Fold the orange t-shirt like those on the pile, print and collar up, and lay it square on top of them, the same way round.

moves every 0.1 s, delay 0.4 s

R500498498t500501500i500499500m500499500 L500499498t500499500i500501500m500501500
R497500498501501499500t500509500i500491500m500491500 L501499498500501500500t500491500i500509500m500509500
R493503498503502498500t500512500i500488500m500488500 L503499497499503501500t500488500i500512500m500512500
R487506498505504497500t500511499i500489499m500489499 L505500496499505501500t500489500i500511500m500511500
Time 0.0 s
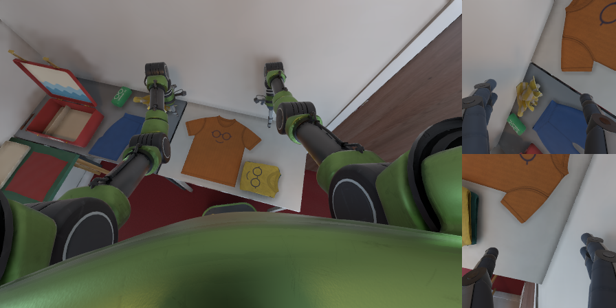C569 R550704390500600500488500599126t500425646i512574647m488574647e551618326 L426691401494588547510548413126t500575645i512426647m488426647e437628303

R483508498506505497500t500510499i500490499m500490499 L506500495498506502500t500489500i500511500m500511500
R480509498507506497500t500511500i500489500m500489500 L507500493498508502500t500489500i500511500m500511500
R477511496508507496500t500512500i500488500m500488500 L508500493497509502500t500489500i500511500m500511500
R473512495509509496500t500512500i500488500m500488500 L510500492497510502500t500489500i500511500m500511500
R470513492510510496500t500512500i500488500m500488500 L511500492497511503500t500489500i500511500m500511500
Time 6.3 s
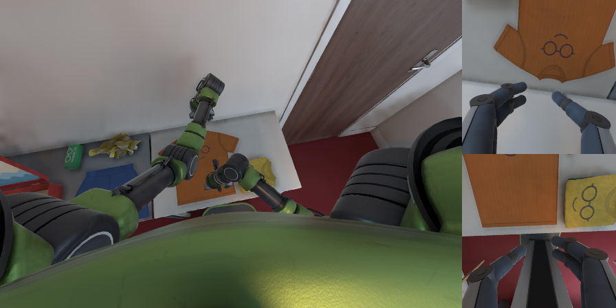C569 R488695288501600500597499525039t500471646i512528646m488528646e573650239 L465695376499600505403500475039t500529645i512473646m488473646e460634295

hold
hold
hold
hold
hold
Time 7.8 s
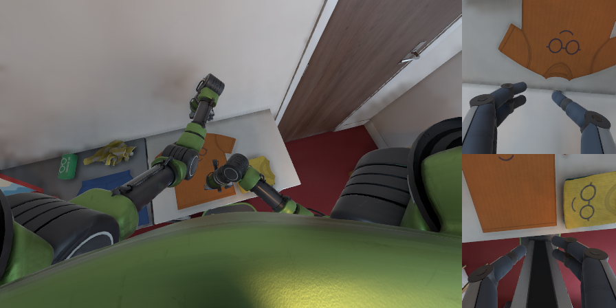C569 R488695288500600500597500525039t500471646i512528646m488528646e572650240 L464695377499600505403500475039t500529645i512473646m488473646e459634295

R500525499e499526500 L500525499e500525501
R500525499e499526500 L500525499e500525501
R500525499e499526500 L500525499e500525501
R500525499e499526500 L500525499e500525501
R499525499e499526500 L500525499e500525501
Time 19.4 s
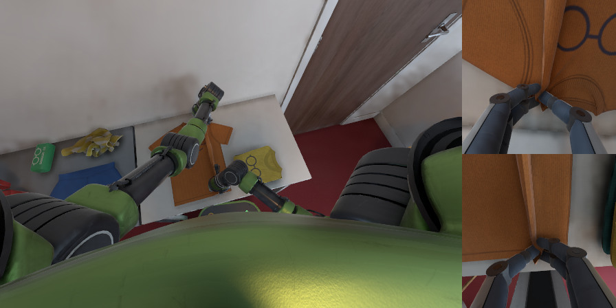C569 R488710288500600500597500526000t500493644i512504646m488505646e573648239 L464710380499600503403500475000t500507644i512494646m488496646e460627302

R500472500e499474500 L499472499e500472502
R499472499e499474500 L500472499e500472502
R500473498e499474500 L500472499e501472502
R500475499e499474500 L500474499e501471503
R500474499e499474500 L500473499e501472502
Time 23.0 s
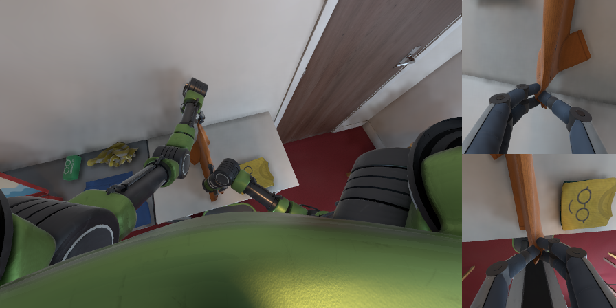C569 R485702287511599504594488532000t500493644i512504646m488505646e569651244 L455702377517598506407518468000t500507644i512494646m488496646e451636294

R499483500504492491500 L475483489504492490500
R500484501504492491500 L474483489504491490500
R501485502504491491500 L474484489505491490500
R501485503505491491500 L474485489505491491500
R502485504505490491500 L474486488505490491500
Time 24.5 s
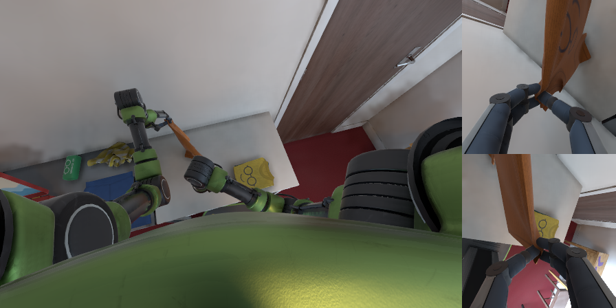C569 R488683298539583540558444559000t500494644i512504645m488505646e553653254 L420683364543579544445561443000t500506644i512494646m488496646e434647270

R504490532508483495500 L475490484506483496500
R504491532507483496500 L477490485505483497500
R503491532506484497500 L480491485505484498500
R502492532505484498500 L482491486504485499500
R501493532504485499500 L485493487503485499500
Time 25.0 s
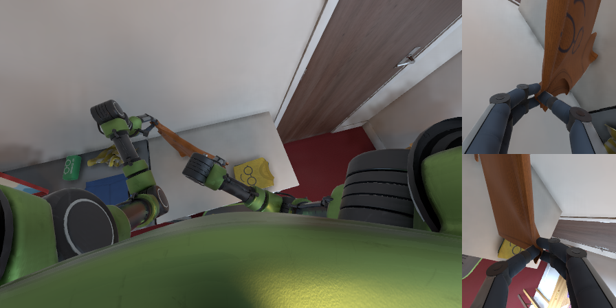C569 R490679312534572560535430562000t500494644i512504645m488505646e552653255 L407678358535571562466571438000t500506644i512494646m488496646e434650262

R500493533504485499500 L486493489503485499500
R499493534503486499500 L487493489502485499500
R498493535503486499500 L487493490502486500500
R497493536502486500500 L489493491502486500500
R496493537502486500500 L490494492502486500500
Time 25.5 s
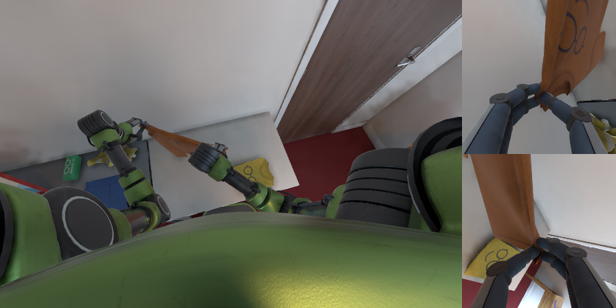C569 R489675327521566572518425564000t500494644i512504645m488505646e551653256 L398675353520566572483575436000t500506644i512494646m488496646e435651255

R495494537502486500500 L491493493502486500500
R494494537502487500500 L492494494502487500500
R494495536502488500500 L493494495502488500500
R494495534502489500500 L494495496501489500500
R495496532502489500500 L495496497501490500500
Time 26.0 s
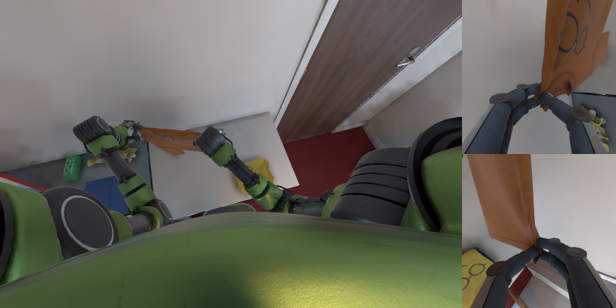C569 R487672344505564577504423564000t500494644i512504645m488505646e547652260 L392672350505564577497577436000t500506644i512494646m488496646e438652251

R494496530501490500500 L497496498501490501500
R495497527501491500500 L498497499501491501500
R495497525501492501500 L499497499501492500500
R496497523501493501500 L499497499501493500500
R496498521500494500500 L500498500500493500500
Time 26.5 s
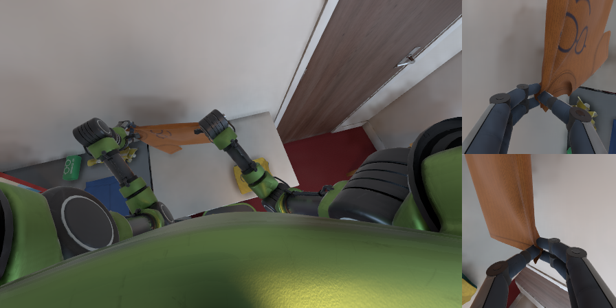C569 R484671359492562578493422562000t500494644i512504645m488505646e543651267 L389671348491562578507578438000t500506644i512494646m488496646e439652249

R496498518500494500500 L500498500500494500500
R497498516500495500500 L500498500500495500500
R498499513500496500500 L500498500500496500500
R499498508501497500500
hold
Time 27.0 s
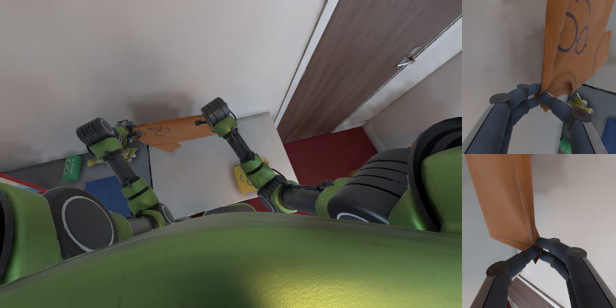C569 R481670369483562577487422561000t500494644i512504645m488505646e539649273 L388670348483562576514578440000t500506644i512494646m488496646e440652249

hold
R501499499500500500500
hold
hold
hold
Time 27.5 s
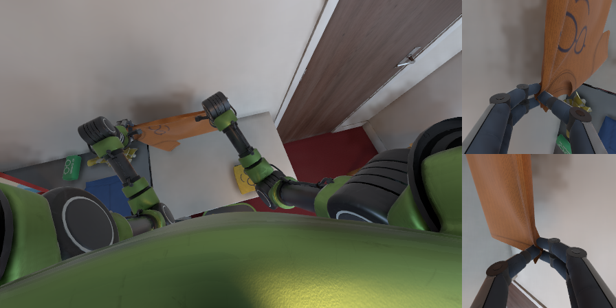C569 R480670373480562576484421560000t500494644i512504645m488505646e538649275 L388670349480562576516578440000t500506644i512494646m488496646e440652249

R502499499 L502499499
hold
hold
hold
hold
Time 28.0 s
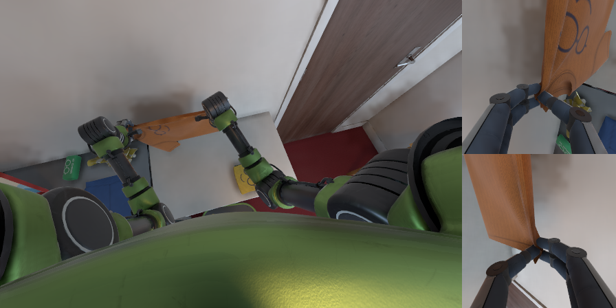C569 R480670373480562576484421560000t500494644i512504645m488505646e538648276 L388670349480562576516578440000t500506644i512494646m488496646e440652249

hold
hold
hold
hold
hold
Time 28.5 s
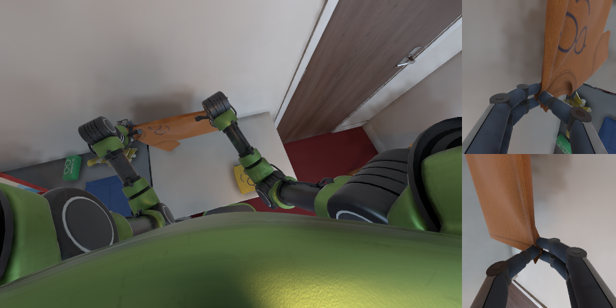C569 R480670373480562576484421560000t500494644i512504645m488505646e538648276 L388670349480562576516578440000t500506644i512494646m488496646e440652249

R501500502 L501500502
R500501505 L500501505500499501500
R499502509499499500500 L499501509
R499502511 L498502511499500500500
R498503512498500500500 L497502512
R498503512498500500500 L497503513498500500500
R498503513498500499500 L497504512498500500500
R498504512498500499500 L498504511498500500500
R498506509498500499500 L498505509497500499500
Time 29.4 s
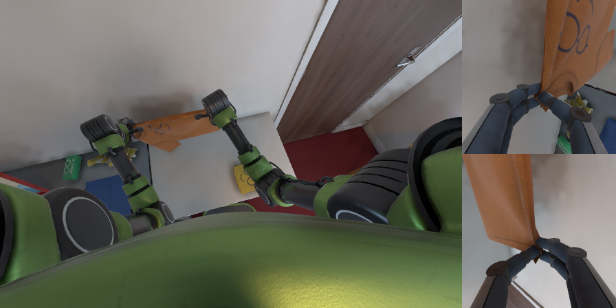C569 R479671376480563575484422561000t500494644i512504645m488505646e536647279 L387671352480563575516578440000t500506644i512494646m488496646e438652252

R499507506497500500500 L499506507497500499500
R500507502497500500500 L500506503497500499500
R502507499 L502507498497500499500
R503507494498500499500 L503507493497500499500
R505508489498500499500 L504508489497500499500
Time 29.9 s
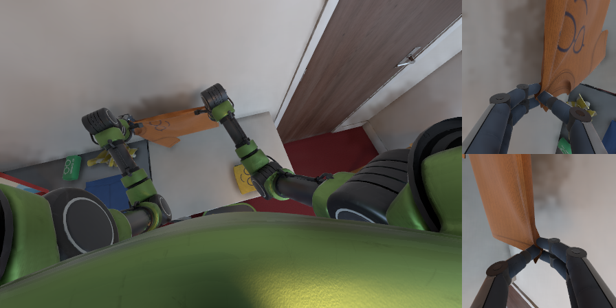C569 R478673382481565573483424563000t500494644i512504645m488505646e534645284 L386673357480565573517576437000t500506644i512494646m488496646e435651257

R505509484498500499500 L505509485497500500500
R506510481498500499500 L505509482497500500500
R506510479498500499500 L506510479497500499500
R507510478498499500500 L506510478497499499500
R507511478498499500500 L507511478496500499500
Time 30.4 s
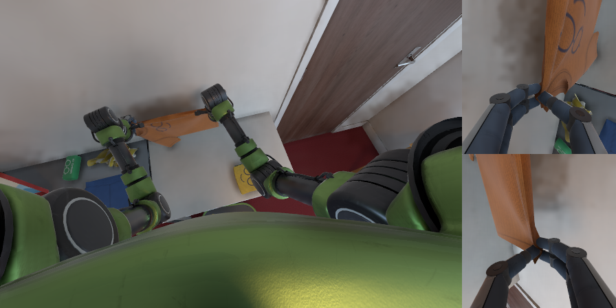C569 R478677380481568571483427566000t500494644i512504645m488505646e534646282 L387677356481569570518572433000t500506644i512494646m488496646e436651256

R507513478497500500500 L507512478496500499500
R506514479497500499500 L506513479496500499500
R506515480497500499500 L506514479496500499500
R506516480497500499500 L506516479496500499500
R506518479497500499500 L506518479495500499500
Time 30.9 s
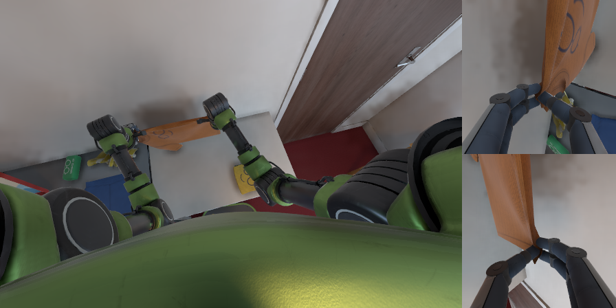C569 R481682371481571568482429568000t500494644i512504646m488505646e538648276 L389682347482573566519569430000t500506644i512494646m488496646e439652250

R507519478496500499500 L506519479495500499500
R507521478496500499500 L507520479495500499500
R507521478496500499500 L506520478495500499500
R507521478496500499500 L506521478495500499500
R507520479497500499500 L506520478495499499500t500470479
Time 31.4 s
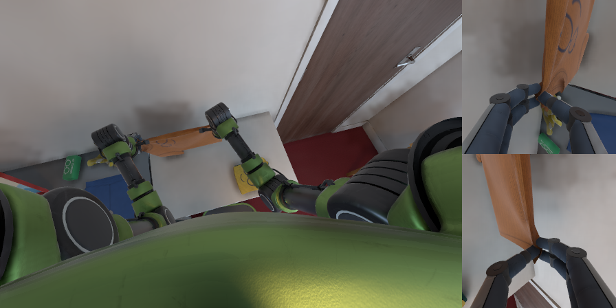C569 R483689363483574565481433572000t500494644i512504646m488505646e542650270 L391689338484577561520564425000t500506644i512494646m488496646e442653245

R506520479497500499500 L506520479495499499500
R506519479497500499500 L506519479495500499500
R506519478497500499500 L506518479496500499500
R506518479497500500500 L506518479496500499500
R507518479497500500500 L506517479496500499500
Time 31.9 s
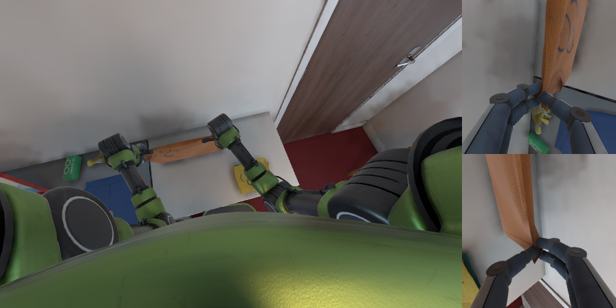C569 R486699354484578561480437575000t500494644i512504646m488505646e545651265 L394699329485582555521557421000t500506644i512494646m488496646e446653240

R507517480497499500500 L506517479496500499500
R506517479497499499500 L506517479496500499500
R506517479 L506517480496500499500
R506517479498500499500 L506517480495500499500
R506517479498500499500 L506516480496500499500
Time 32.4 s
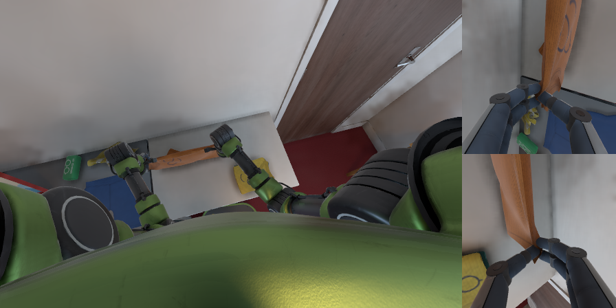C569 R488707345485581557480441578000t500494644i512504646m488505646e549652260 L396707320486585550522552417000t500506644i512494646m488496646e449652235

R506517480497500499500 L506516479496500499500
R506517480 L506517479496500499500
R506517480498500500500 L506517480496500499500
R506516480498500500500 L505516480496500499500
R506516479497500500500 L506516480
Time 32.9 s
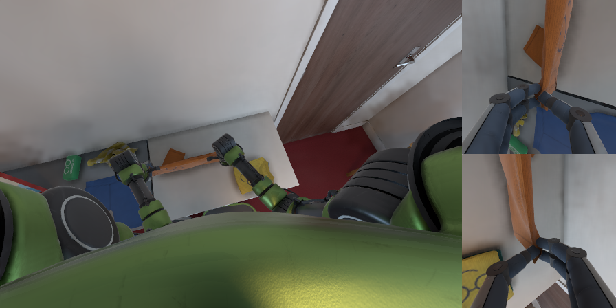C569 R490715336486583554479444580000t500494644i512504646m488505646e553653256 L398715312488589545523546414000t500506644i512494646m488496646e452652231

R506516479497500499500 L506516479497500500500
R506516479 L506516480497500500500
R506516480498500499500 L505515480497500499500
R506516480498500500500 L505516480497500499500
R506516480497500500500 L505515480497499499500
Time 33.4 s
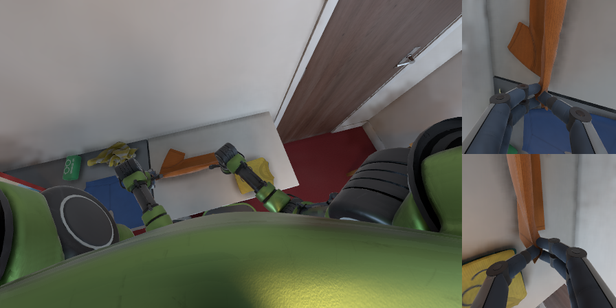C569 R492722328486585551478447582000t500494644i512504646m488505646e556653253 L400722304489591540523542412000t500506644i512494646m488496646e454651229

R506516480497500499500 L506515480497500500500
R506515480497500499500 L506515480497500500500
R506515480 L506516479
R506515480498499500500 L505515480498500499500
R506516480497500499500 L505515480498500499500
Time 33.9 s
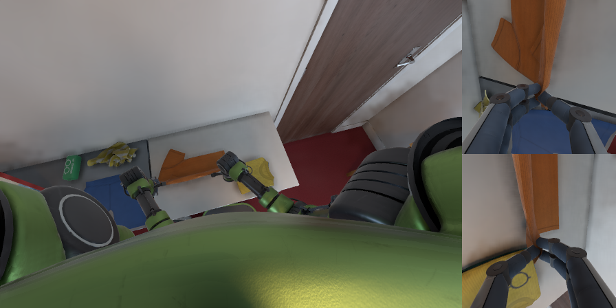C569 R495730319487587548478450584000t500494644i512504646m488505646e560652249 L403730295490593536524537410000t500506644i512494646m488496646e458650226

R505515480497500499500 L506515480497500499500
R505515481497500499500 L505515480
R505515480 L505515480498500500500
R506515481497500500500 L505515481498500500500
R506515480497500500500 L506515481498500500500
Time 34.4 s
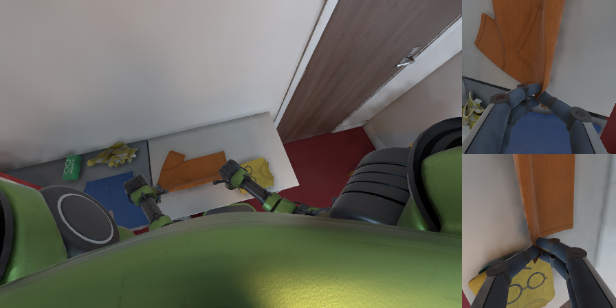C568 R497737310488589545477454586000t500494644i512504646m488505646e562652248 L405737286491594533524534409000t500506644i512494646m488496646e461650224

R506515481497500499500 L506515481498500500500
R505514481497500499500 L505514481498499500500
R504513483 L504513482
R505512484498500500500 L504512484498500500500
R504511486498500500500 L504511485
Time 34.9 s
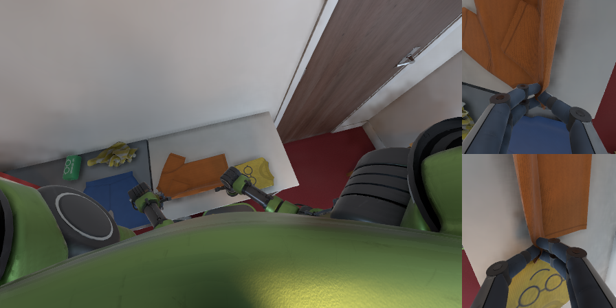C568 R499744302489591541477458588000t500494644i512504646m488505646e565652246 L407744278492595530524531408000t500506644i512494646m488496646e464649223

R504510487 L504510487
R503508488498499499500 L503508488499500500500
R503507490 L503507490
R503505492 L502505492
R502503495499500500500 L501503495
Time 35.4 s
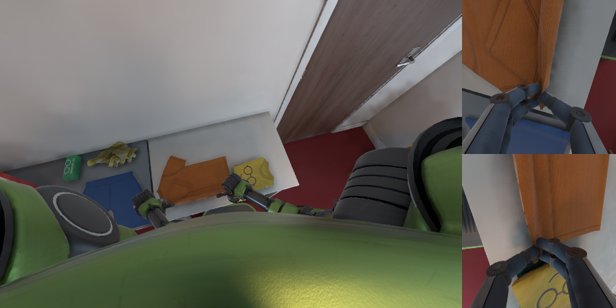C568 R501750295490592538477460589000t500494644i512504646m488505646e566652246 L409750270492596527524529407000t500506644i512494646m488496646e467648223

hold
hold
R500500500
hold
hold
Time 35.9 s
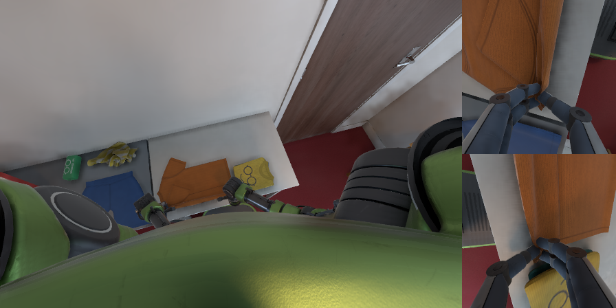C568 R502752291490593537476462589000t500494644i512504646m488505646e567652246 L410752267492596527524528407000t500506644i512494646m488496646e468648223

hold
R500500500 L499500500
hold
hold
L500500500
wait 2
Rt500530480m500474485 Lt500471480i500525486m500525485
Rt500520487i500485491m500484490 Lt500481488i500515492m500515491
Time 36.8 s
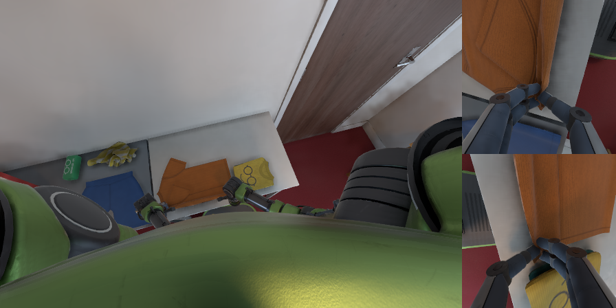C568 R502752291490593536476462590000t500494644i512504646m488505646e566652246 L410752267492596527525528407000t500506644i512494646m488496646e468648223

Rt500499498i500504499m500503498 Lt500502498i500497498m500496498
Rt500483501i500518501m500517500 Lt500517502i500484501m500482501
Rt500480502i500520501m500519501 Lt500520502i500481501m500480500
Rt500482502i500517501 Lt500518502m500484501
Rt500493501i500507500m500507500 Lt500507501i500493501m500493501
Ri500501500m500501500 Li500499500m500498500
Rt500501500 Lt500499500
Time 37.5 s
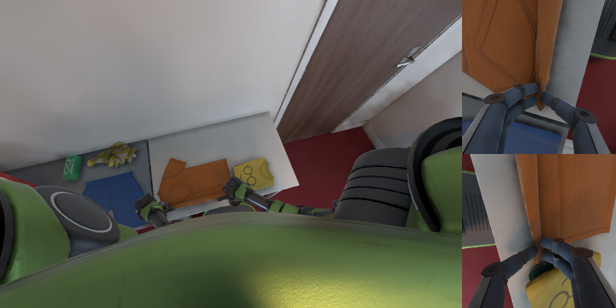C568 R502752291490593536476462590019t500481645i512518646m488518646e566652246 L410752267492596527525528407019t500519645i512482646m488482646e467648223

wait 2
R500500499499500500500 L500500499499500499500
R500501498 L500501498
R500501497498500499500 L501501497498500499500
R500501496497500499500 L501501496497500499500
R501500495497500499500 L501500495497500499500
R501500495497500499500 L501500495497500499500
R501500495497500499500 L501500495497500499500
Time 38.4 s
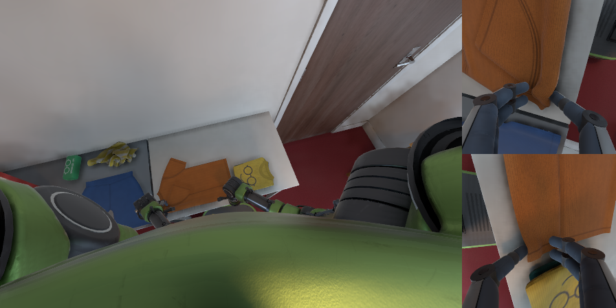C568 R502753291490593535476463590032t500475645i512524646m488524646e566652247 L410752267493596526525527407032t500525645i512476646m488476646e467648224

R501500495497500499500 L502500495497500499500
R502500495497500500500 L502500494497500499500
R502499494497500500500 L502500494497500499500
R502499493496500499500 L502499493497500499500
R502499492496500499500 L502499493496500499500
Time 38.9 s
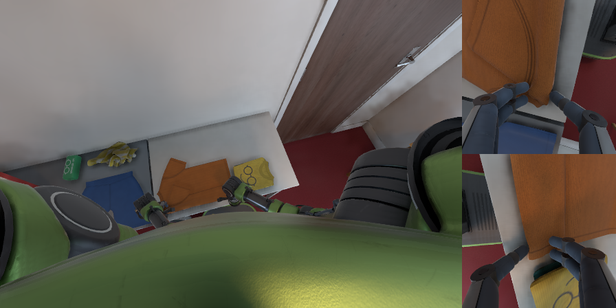C568 R502753289492595531475468591032t500475645i512524646m488524646e565652247 L410753265494598521525522406032t500525645i512476646m488476646e466649224

R502499494496500499500 L501498494496500499500
R501498495496500499500 L501498495496500499500
R501495497497500499500 L501495497
R500491499498500499500 L501492499
R500486500498500499500 L501487500
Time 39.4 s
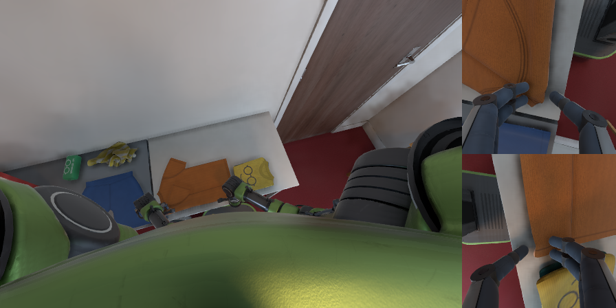C568 R503753286493596526475473593032t500475645i512524646m488524646e565652247 L411753262496599516525517405032t500525645i512476646m488476646e466649224

R500483500 L502483500
R501481500498500500500 L502480500
R500480500498500500500 L503480501
R499481505498500499500 L502481505501500500500
R497482510498500499500 L501482511
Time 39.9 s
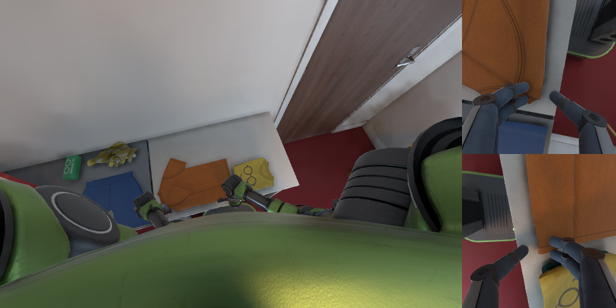C568 R503749285494597522475477594032t500475645i512524646m488524646e566652246 L412749261496599514526514404032t500525645i512476646m488476646e467648223

R495482519 L500483519502500500500
R493483526498500499500 L498483527
R492484530 L498484532502500500500
R491486531 L499485532502500500500
R495490521499500500500 L499490522
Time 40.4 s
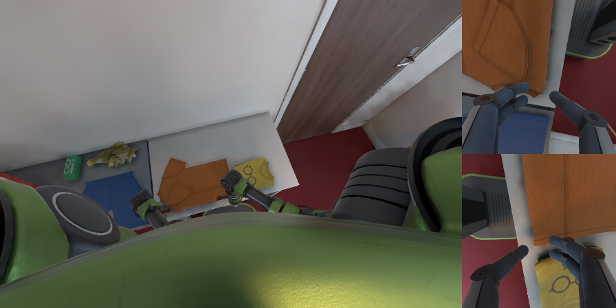C568 R502741288495598519475480595032t500475645i512524646m488524646e565652246 L412741264496599514526515404032t500525645i512476646m488476646e468647220

R498495510 L500495511
R500498502
hold
hold
hold
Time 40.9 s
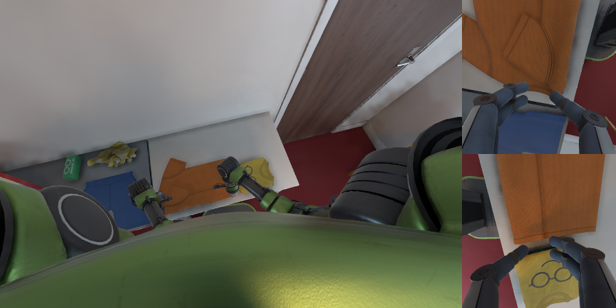C569 R500735299495598517475483595032t500475645i512524646m488524646e559652250 L412735275496599516525517405032t500525645i512476646m488476646e462649220

hold
R499500503t500502500i500498500m500498500 L500500505t500497499i500502500m500501500
R498501507499500499500t500512497i500491498m500491498 L500500512499500500500t500488496i500509498m500508498
R497501513t500504499i500497499m500497499 L499501520498500500500t500496499i500503499m500503499
R496501517498500499500t500512496i500490497m500490497 L499501526t500488496i500510497m500510497
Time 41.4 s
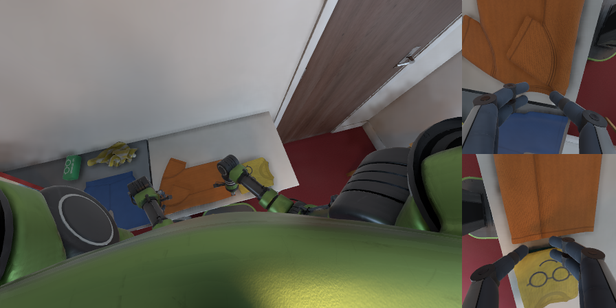C568 R500735299495598517475483595032t500475645i512524646m488524646e559652250 L412735276496598517526517405032t500525645i512476646m488476646e462649221

R495501521497500499500t500495502i500503501m500503501 L499502533498500499500t500505502i500497501m500498501
R494502524497500499500 L499502538497500499500m500497502
R494502526497500499500m500506502 L499502542497500499500t500508503
R494502526497500499500 L499501543497500499500
R494501526497501499500 L499501543497500499500
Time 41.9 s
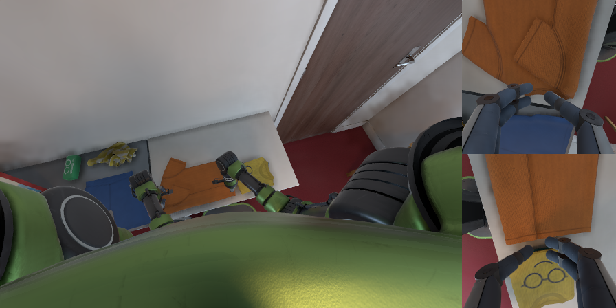C568 R498735305496599514474485595015t500484643i512516645m488516645e554653255 L411735285496599515526515405015t500515642i512484645m488483644e455651226

R494501526497501499500 L499501542497500499500
R494501526497500499500 L499501542497500499500
R495502526497500499500 L499501542497500499500
R495502526497500499500 L499501542497500499500
R494502526497500499500 L499502542497500499500
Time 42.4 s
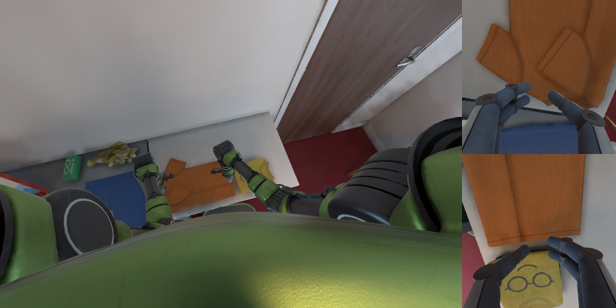C569 R496736316498600509475490596027t500477646i512521646m488522647e545651265 L411737303497600509526510404027t500523645i512479646m488479647e445653241

R494501526497500499500 L499501542497500499500
R494501525497500499500 L500501542497500499500
R495501523497500499500 L499501538497500499500
R496501520 L500501533
R497500516498500500500 L500500526498500500500
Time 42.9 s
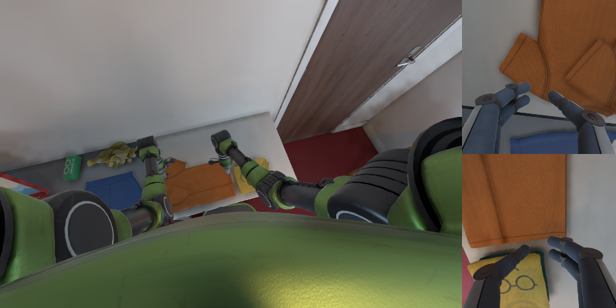C569 R493737326499600505475495597027t500477646i512522646m488522647e538649275 L410738320499600505526505404027t500523645i512479646m488479647e438651257

R498500511 L500499520
R499499506499500500500
L501499504
hold
hold
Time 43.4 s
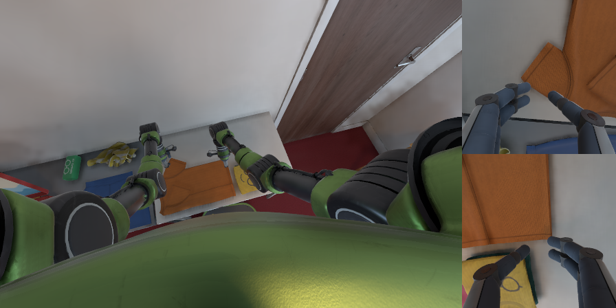C569 R491738336500600500474500597027t500477646i512522646m488522647e530642289 L410738336499600500526500403027t500523645i512479646m488479647e431643279

R501500499
hold
hold
hold
R501499499
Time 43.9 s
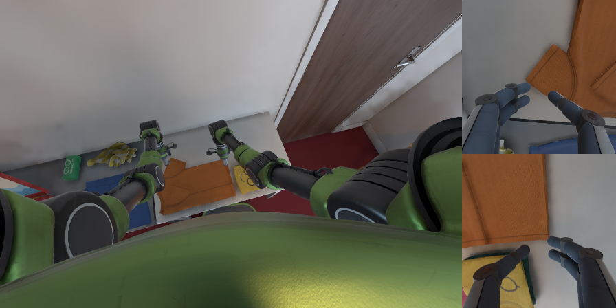C569 R491738337500600500474500597027t500477646i512522646m488522647e529641291 L410738337499600500526500403027t500523645i512479646m488479647e431642282

L501498498
L502498498
hold
hold
hold
hold
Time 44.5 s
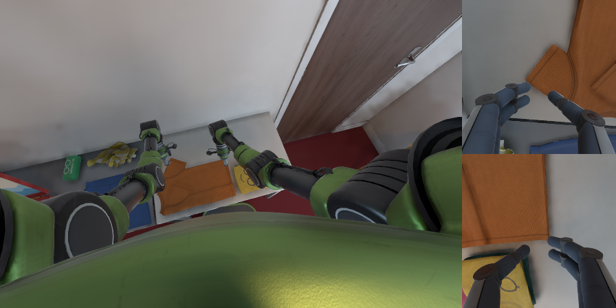C569 R491738337501600500474500597027t500477646i512522646m488522647e529641291 L410738337499600500526500403027t500523645i512479646m488479647e431642281

R501504499e500504501 L500504499e499503503
R501512499e500513501 L500512499e499512503
R501522499e499520502 L501522499e498519504
R501528499e498523504 L501528499e498522505
R501529499e497523505 L501529499e498522506
R501526500e498523503 L501526499e498523504
R501519499e502526498 L501518499e500526499
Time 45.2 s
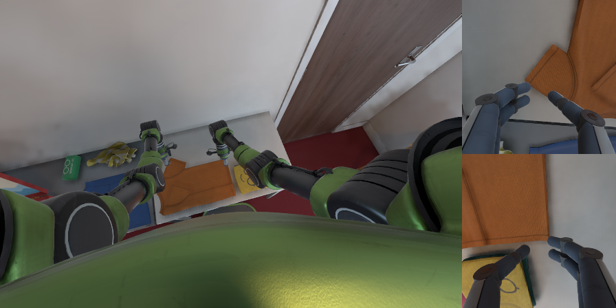C569 R491739337500600500475500597027t500477646i512522646m488522647e529642291 L410739337499600500526500403027t500523645i512479646m488479647e431643282

Re502518498 L501509499e500517498
hold
hold
R501500499
hold
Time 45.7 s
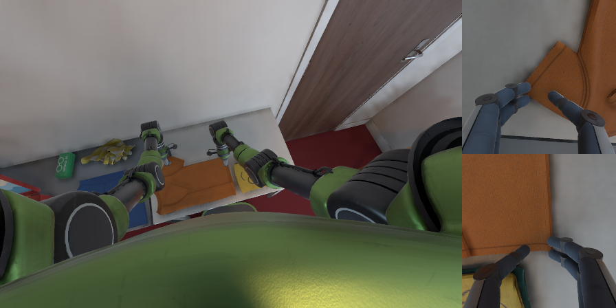C569 R491739336501600500474500597027t500477646i512522646m488522647e529642291 L410739337500600500526500403027t500523645i512479646m488479647e431643281

hold
R501500499 L501500499
R500503498 L501502499500500499500
R500506498 L501505499
R499508498 L501505499
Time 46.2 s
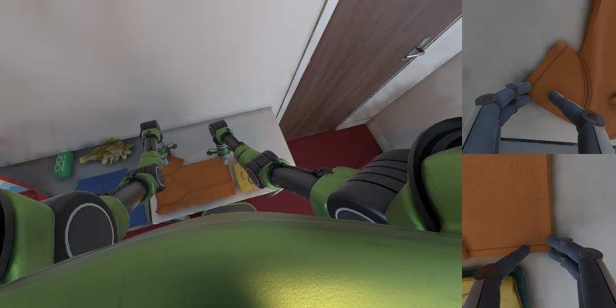C569 R491738337500600500474500597027t500477646i512522646m488522647e529641291 L410738337499600500526500403027t500523645i512479646m488479647e431642281

R499508498
R500506498
hold
R501503498 L501500499
R501502498
